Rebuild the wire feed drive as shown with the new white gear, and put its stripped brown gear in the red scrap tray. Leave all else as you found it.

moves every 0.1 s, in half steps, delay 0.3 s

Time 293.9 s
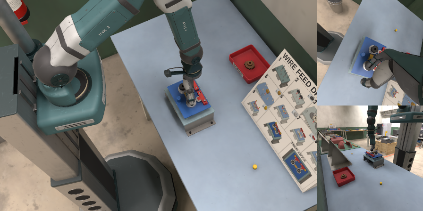C559 R495780420497580440504560580040t515518624i523572625m506573624e478636419

R492512503499628502500i501513501m501512503
R493512506499628502500
R493512508499628502500i501514501m501513503
R494512509500628504500i502515501
R498512510500628504500m501514503
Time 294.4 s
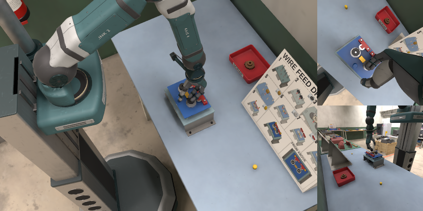C559 R492780422444581483577559524040t515518624i523573625m506573624e479636414

R501512509500628504500i502515501
R503514510499628502500m501514503
R505514509499628502500i502515501
R506514507499628502500i502516501m501514503
R507514505499628502500
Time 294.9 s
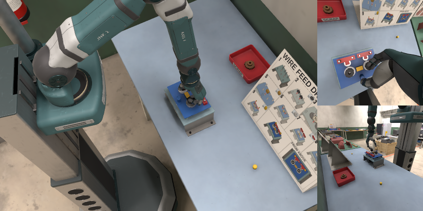C559 R493780427460580544555560442042t515518624i524575625m506575625e479634413

R509514504499628502500m501514503
R508514501499628502500i502516501m501514503
R509512499499620502500
R504502500500578500500
R502492501500526500500i502516500
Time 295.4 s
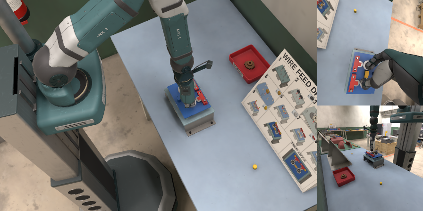C559 R497780428521580556472560425043t515518624i524576626m506576626e477634416

R496494500500458500500
R491498501500406500500i501509499m500507500
R489502500501378498500i501505499m500502499
R490502498501374498500i500502499m500500499
R490502498500372500500i500499500m500497499
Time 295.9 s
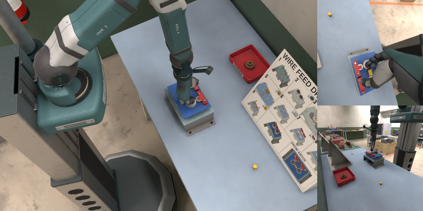C559 R498778428528580553462560429052t515518624i525585627m507585628e476632417

R491502496500372500500i500497500m499493499
R491502494500374500500i500495500m499492499
R493502495500374500500i500494500m500494499
R494500493500374500500i499493499
R497500490500374500500
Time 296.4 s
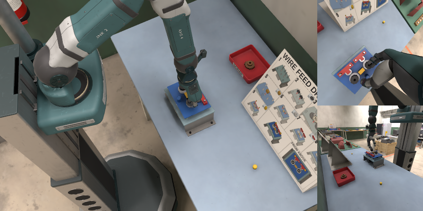C559 R493778427465580549546560435050t515518624i525585626m507581626e478632413

R498500488500374500500i500497500m500499500
R502500490500374500500
R504500491500372500500
R506502491500374500500
R507502492500374500500
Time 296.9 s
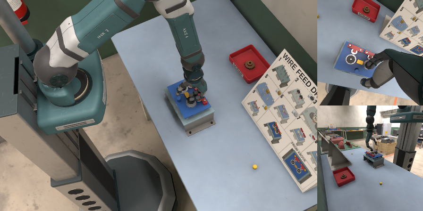C559 R491778422442580484577560521044t515518624i524577625m507577626e478634414

R507502492500374500500
R509502495500374500500
R510502497500374500500
R508502501500374500500
R509500504500374500500
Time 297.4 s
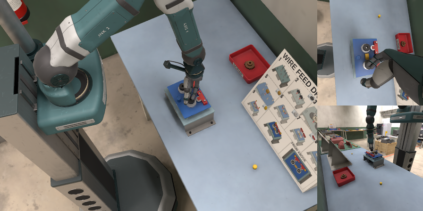C559 R494779419482580442524560576044t515518624i524577625m507576626e478634417

R509500506500374500500
R508502507500374500500
R505502509500372500500
R503502508500382500500
R502502505500422500500
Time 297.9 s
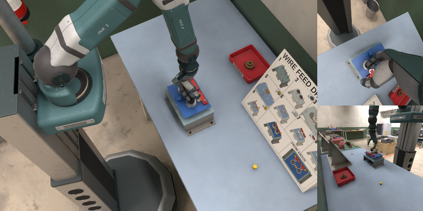C559 R499779421548580464436560548044t515518624i524577625m507576626e476634420

hold
hold
hold
R500510500
R499518497500508500500
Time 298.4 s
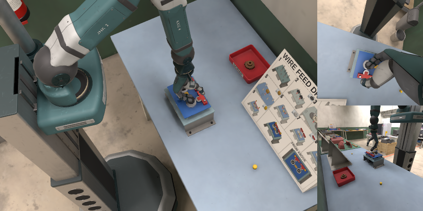C559 R500779423560580495420560506044t515518624i524577625m507576626e476634420

R500516496500548500500i500501500
R501514492500594500500
R501510492500622500500i500506501m500505501
R499510491500628500500i500507501m500507502
R497510490501628498500i501508501m500508502
R495510491501628498500i501509501m500509502
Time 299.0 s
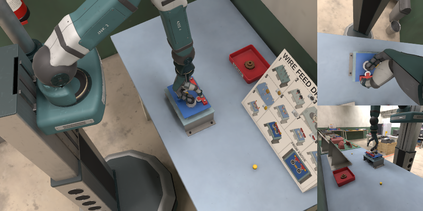C559 R499781422555580477426560530039t515518624i523571624m506572624e477635421

R494510493500628500500i501510502m501509503
R491510494500628500500i501511501m501510503
R491510496500628500500
R490512498500628500500i501512501m500511503
R490512503499628502500i501512501
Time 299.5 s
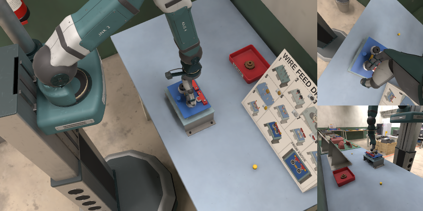C559 R496781420504580440495560580040t515518624i523572625m506573624e478636419

R491512505499628502500i502513501m500512503
R493512506499628502500i502513501m501512503
R494512509499628502500i502514501m501513503
R496512509499628502500i502515501
R498512510500628504500m501514503
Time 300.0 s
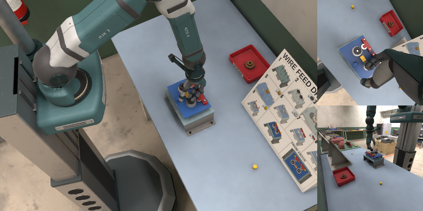C559 R492781422446581476574559532040t515518624i523573625m506573624e480636414

R500512511500628504500i503516501
R503512510501628503500m501514503
R505514509499628502500i503516501
R508514507499626502500m501514503
R509514506499628502500
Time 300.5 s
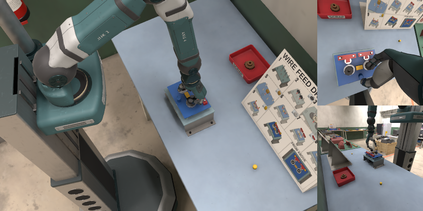C559 R492780426455580539561560448042t515518624i523574625m506575625e479635413

R509514504499628502500i503516500m501514503
R511514500499628502500
R509512499500620500500i503516500
R505502498500578500500i502516500
R503492499500524500500i502516500m500514502
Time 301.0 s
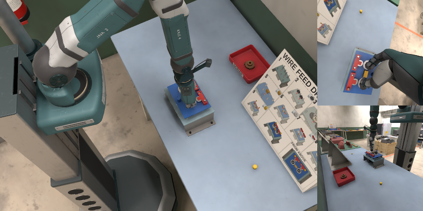C559 R497780428515580558480560423043t515518624i524575625m507576625e478634416

R496492500500458500500
R491496501500406500500i501509500m500507500
R489502500500380500500i501504500m500502500
R491502501500374500500i500501500m500499499
R492502499501372498500i500498500m500496499
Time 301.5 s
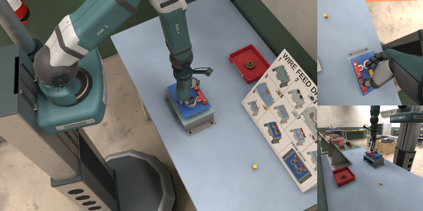C559 R498778428528580553462560430054t515518624i525586626m507586627e476632416

R490502498501372498500i500496500m500493499
R491502494500372500500i500494500m500492499
R492500493500374500500i499493500m500494499
R495500491500374500500i499493499m500496499
R497500490500374500500
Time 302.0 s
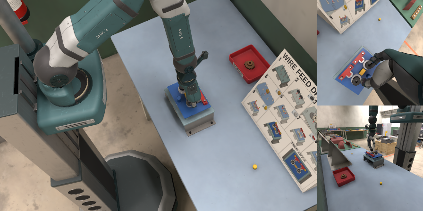C559 R493778427465580549546560435050t515518624i525584626m507581626e478633413

R497502490500374500500i500498500
R502502490500374500500
R504500491500374500500
R506500491500374500500
R506502491500374500500
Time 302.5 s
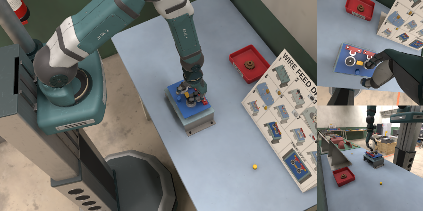C559 R491778423440580497580560504044t515518624i524577625m507576625e478634413

R507502492500374500500
R509502495500374500500
R510502497500374500500
R510502502500374500500
R509502504500374500500
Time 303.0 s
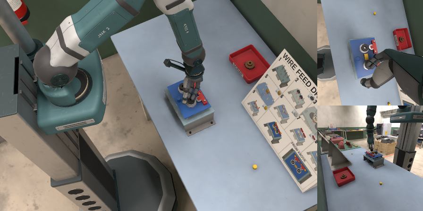C559 R494779419476580445532560573044t515518624i524577626m507576625e478635417

R509502506500374500500
R506502507500374500500
R505500509500374500500
R505500509500382500500
R502502505500422500500
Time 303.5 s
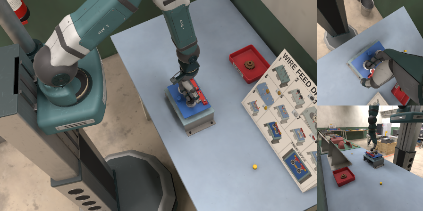C559 R499779420544580459442560555044t515518624i524577626m507576625e476634421

R501502503500468500500
R500500500
hold
R500502500
R500510500
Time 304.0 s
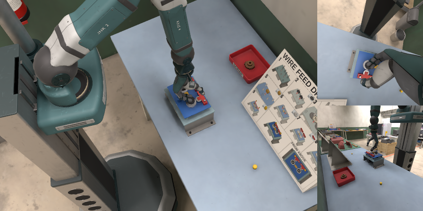C559 R500780423560580496420560506044t515518624i524577626m507576625e476634420

R501518498500510500500
R500516496500550500500i500501500
R503512493500594500500m500503501
R502510490500620500500i500506501
R500510489500628500500i501507501m500506502
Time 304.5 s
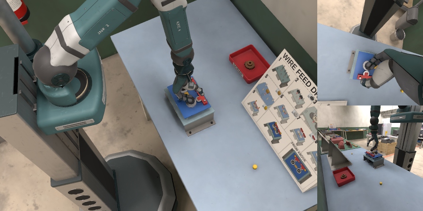C559 R500781423560580492421560511040t515518624i523572625m506573624e476635421

R497510490501628498500i501508501
R495510491501628498500i501509501m500507503
R494510493500628500500m500508503
R491510494500628500500i502510501m500508503
R491510496500628500500i502510501m501509503
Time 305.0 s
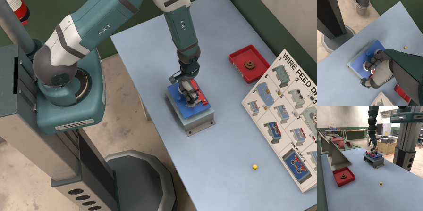C559 R497781420517580442478560577040t515518624i523572625m506573624e478636420

R490510498500628500500i502511501m501510503
R491512501499628502500i502511501
R490512505499628502500i502512501m500511503
R491512507499628502500
R493512508499628502500i502513502m501512503
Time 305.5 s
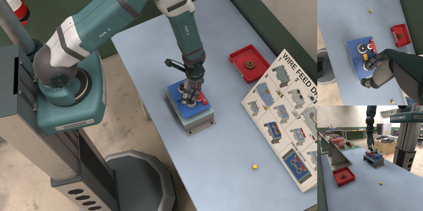C559 R493781420461580455553559560041t515518624i524573625m506574625e479636417

R496512509499628504500m501512503
R498512510500628504500i502514501m501513502
R500512511499626504500m501513502
R502514512499628502500i502515500
R505514509499628502500
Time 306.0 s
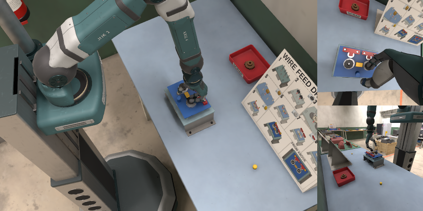C559 R492781425445580522575560471041t515518624i523574626m506575625e480635413

R506514507499628502500
R509514506499628502500i503515500
R509514504499628502500m501513503
R508514501499628502500
R509512499500620500500
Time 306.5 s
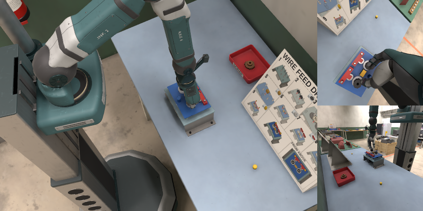C559 R495780428496580560507560420042t515518624i524575625m506576625e479634414

R507500498500578500500i502515501
R503490499500524500500
R497492501500458500500m500510501
R491496501500406500500
R489500500500378500500i501503500m499501500
